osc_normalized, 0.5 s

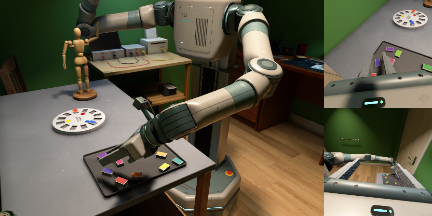R 411 -116 530, 28 93 -22, 95 -31 -10, 128. L 823 181 60, 24 -75 -62, -95 -31 0, 30. Base. Camera 1177 674 495, -70 -58 -42, -64 77 1

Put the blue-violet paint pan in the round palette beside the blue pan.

[0.000, 0.000, 0.000, 0.000, 0.000, 0.000, -1.00, 0.001, 0.008, -0.031, 0.000, 0.000, 0.000, 0.53, 0.000, 0.000, 0.000]
